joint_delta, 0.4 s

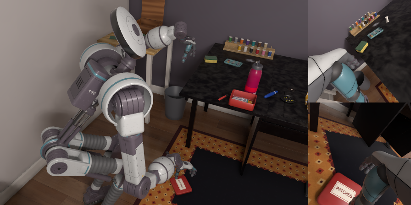R joints 39 12 -34 81 -22 -46 55, 605 -68 133, 1 0 -100, 99 -10 1, 100, tips 21 -3 153, 30 119 155, 6 117 154. L joints 105 54 -44 113 46 -107 65, 789 335 870, 0 0 -100, -87 -49 0, 119, tips 21 12 152, 30 -128 154, 5 -128 155. Torso joints 188. Base. Camera -211 -1102 1643, 38 73 -56, 90 -43 5

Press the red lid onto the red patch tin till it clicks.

R500500500500500500500485t500508500i500492500m500491500 Lt500499500i500500500m500501499 B500500500
